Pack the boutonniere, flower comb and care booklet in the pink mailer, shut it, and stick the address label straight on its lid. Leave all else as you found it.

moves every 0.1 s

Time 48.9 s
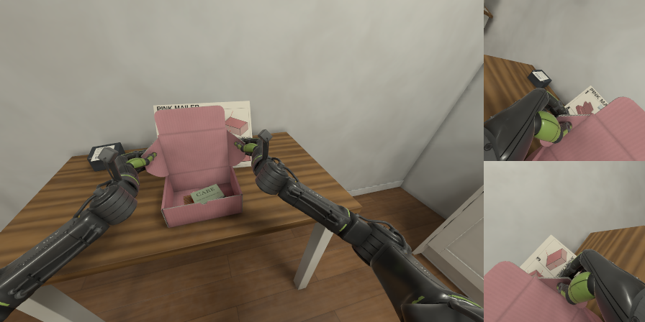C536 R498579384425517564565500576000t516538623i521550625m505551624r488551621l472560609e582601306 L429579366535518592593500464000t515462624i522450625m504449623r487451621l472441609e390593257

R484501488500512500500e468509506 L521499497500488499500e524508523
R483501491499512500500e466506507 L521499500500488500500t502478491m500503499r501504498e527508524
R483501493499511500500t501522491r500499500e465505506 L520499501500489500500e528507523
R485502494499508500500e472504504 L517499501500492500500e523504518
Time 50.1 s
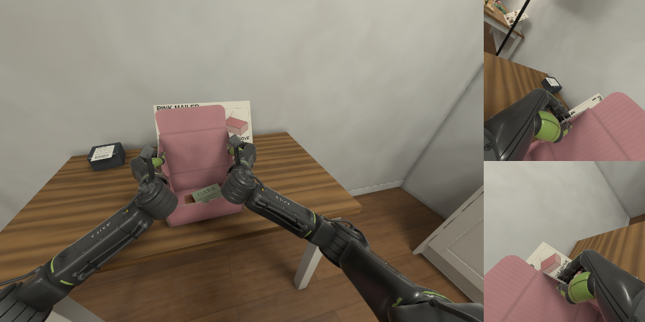C536 R492578381442517580581500558000t516537624i521552626m505552624r488550621l472560609e563605309 L436579366512518598599500488000t516462624i521448625m504448624r487450621l472441609e404597270

R499501500499493500500t500499500i500501500m500501500r500501500l500501500 L505499501500506500500t500501500i500499500m500499500r500499500l500499500
R504501501500490500500t500497500i500503500m500503500r500503500l500504500 L501499501500508500500t500503500i500497500m500497500r500497500l500496500
R507501503500488499500t500495500i500505500m500505500r500504500l500506500 L498499501500509500500t500505500i500496500m500495500r500497499l500494500
R510500505499488499500t499483500i500520499m500516501r500520500l500514500 L495499500499510500500t500517500i500484500m500484501r500477500l499485501
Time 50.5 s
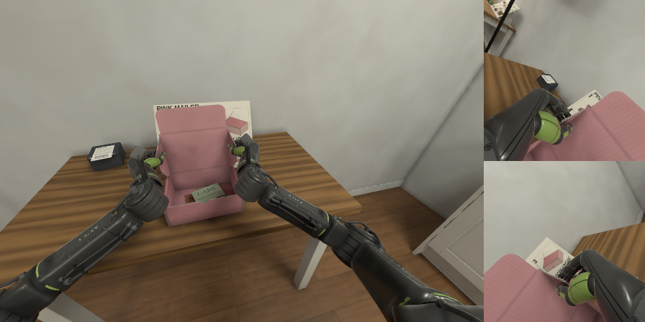C536 R494579382432518571573500569009t516533624i521557626m505556624r488554621l472566609e570604307 L435579366522518596598500478009t516466624i521443625m504443624r487446621l472436609e400597267

R511498505499489498500t499473501i500536498m500526501r500531500l500524501 L493499500498510501500t500526501i500469499m500471501r500469500l498476501
R510497505498489496500t499480500i499527498m500520501r499528500l499519500e527485500 L490498500496510501500t499520500i500470497m500479501r501472500l499482500
R510497506496489495500i499511499m499514500r500515500l501508499 L489498501494510502500i499483498m500485500r501487500l502490499
R509497507496489495500i500498501r500503500l501501499 L490497502494510503500t500503500i500498500m500496500
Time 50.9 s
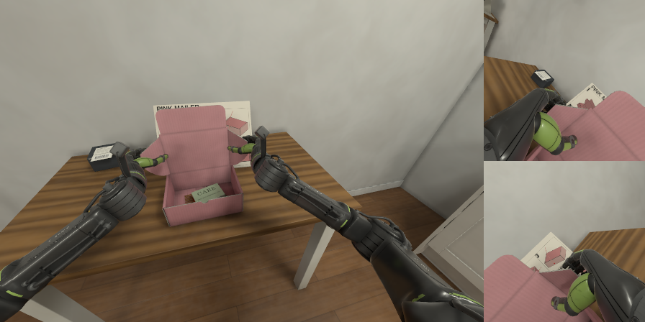C536 R498579384423525559561500580058t515511624i521586625m504581625r487585622l472586609e582599307 L432579367535525590593500464059t515489624i521412624m504417625r488415622l472415609e393593261

R508497508496490494500i500497501l501500500 L490498502493510503500i500504502e482482491
R509497507496490493500 L488498500493510504500r500501500e482480490
R512497504496489492500i500499500 L486497497493510504500e481480487
R519497500496489491500 L483497489492511505500i500501500
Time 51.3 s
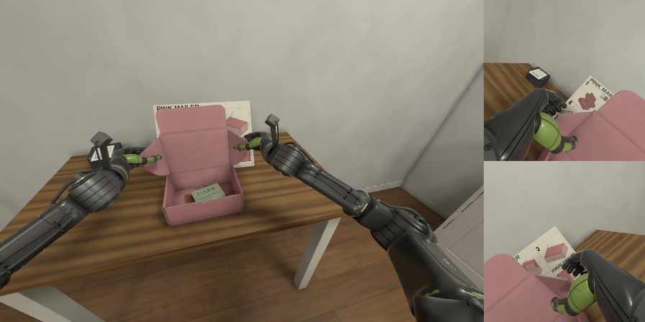C536 R502579387418537544547500588058t515510624i521584625m504583625r487584622l473586609e590591308 L427579366547536581587500450058t515490625i521416625m504417625r488416622l473414609e385585257

R523497497495489490500 L480497484491512506500
R524497499495488490500 L478497485491512507500
R521498504496487492500 L477499492492513506500
R516499515498485495500 L478500504495515503500
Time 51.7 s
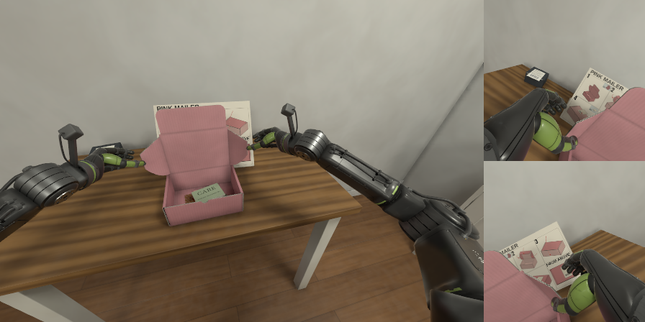C536 R512579388417549526531500595058t515510624i521583625m504583625r487584622l473586609e601581306 L417579361557549566576500435058t515490625i521416625m504417625r488416622l473414609e377576248

R511499524499485498500 L478500514498515501500
R507499523500488499500 L482500516499512501500
R504498515501491500500e495492506 L488498511500509500500
R502497506 L495497504
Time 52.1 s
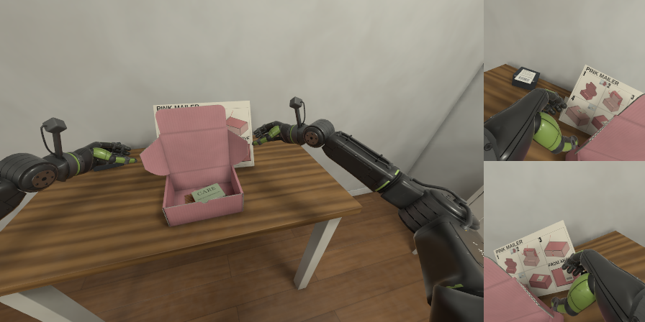C536 R515579396414550513515500599058t515510624i521583625m504583625r487584622l473586609e600576307 L410579366567550556564499423058t515490625i521416625m504417625r488416622l473414609e377571248

hold
hold
hold
hold
hold
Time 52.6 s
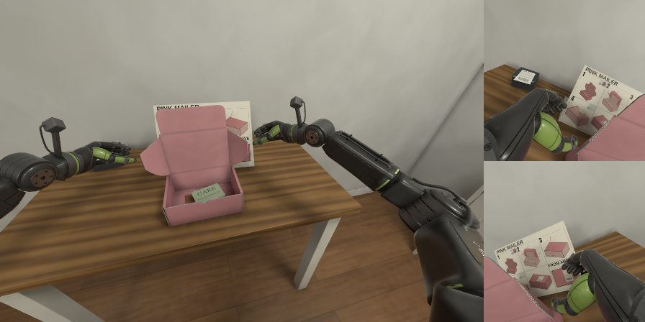C536 R515579396414550513515500599058t515510624i521583625m504583625r487584622l473586609e600576308 L410579367567550556564500423058t515490625i521416625m504417625r488416622l473414609e377571248

R500500499 L500500500
R500500499 L500500499
hold
L500499499
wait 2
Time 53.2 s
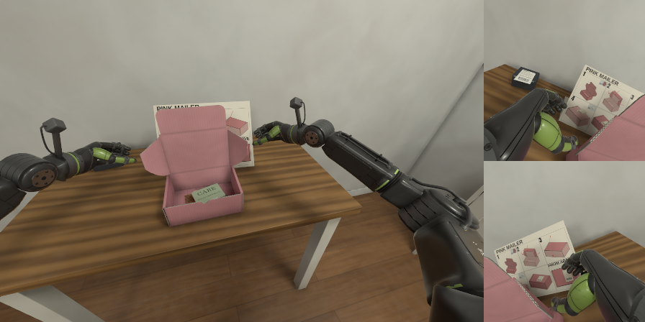C536 R515579396414550513515500599058t515510624i521583625m504583625r487584622l473586609e600576308 L410579367567550556564499423058t515490625i521416625m504417625r488416622l473414609e377571248

R495498500500498500500 L504499503500503500500
R490498501500495500500 L509499507500506501500
R483499502500492500500 L513499513500508500500
R478500503500491500500 L518499516500511500500
